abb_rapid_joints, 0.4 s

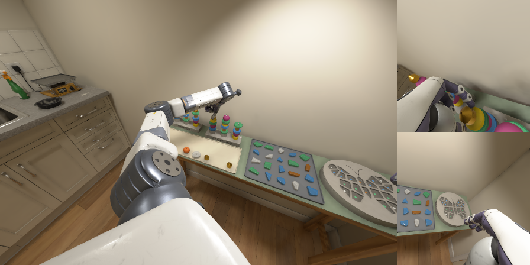R joints 116 15 -78 101 -98 101 -96, 477 31 424, 0 0 -100, 100 0 0, 96, tips 15 -12 123, 21 106 124, 4 106 125, -13 107 122, -28 104 102. L joints 46 74 -39 82 41 -96 88, 494 657 160, 0 0 -100, -2 -100 0, 6, tips -2 -32 124, 31 -60 125, 6 -45 70, -10 -42 62, -22 -40 57. Torso joints 688. Base. Head 63 40. Camera 89 76 610, 35 68 -64, 89 -46 0
T_ROB_R: MoveAbsJ [116.5,15.2,-77.9,101.2,-98.3,101.0,-95.8], vmax, fine, tool0;
T_ROB_R: g_MoveTo 96.0;
T_ROB_R: Set_thumb [14.9,-12.0,123.1];
T_ROB_R: Set_index [21.1,105.6,124.2];
T_ROB_R: Set_middle [3.9,106.3,125.3];
T_ROB_R: Set_ring [-12.5,106.7,121.6];
T_ROB_R: Set_little [-28.1,104.4,102.2];
T_ROB_L: MoveAbsJ [46.1,73.8,-39.4,82.3,40.7,-95.9,87.8], vmax, fine, tool0;
T_ROB_L: g_MoveTo 5.7;
T_ROB_L: Set_thumb [-1.5,-31.9,124.1];
T_ROB_L: Set_index [31.3,-60.3,125.3];
T_ROB_L: Set_middle [6.2,-44.8,69.8];
T_ROB_L: Set_ring [-9.8,-42.0,61.9];
T_ROB_L: Set_little [-21.8,-40.4,56.5];
Set_torso [688.0];
Set_base [0.0,0.0,0.0];
Set_head [62.7,39.8];

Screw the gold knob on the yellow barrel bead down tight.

T_ROB_L: MoveAbsJ [46.0,73.9,-39.4,82.4,40.7,-95.8,87.8], vmax, fine, tool0;
T_ROB_L: g_MoveTo 19.6;
T_ROB_L: Set_thumb [13.2,-22.2,124.1];
T_ROB_L: Set_index [17.1,-70.0,125.3];
T_ROB_L: Set_middle [6.2,-44.8,69.4];
T_ROB_L: Set_little [-21.5,-40.4,56.7];
Set_base [-0.1,-0.2,0.0];
Set_head [62.6,39.7];
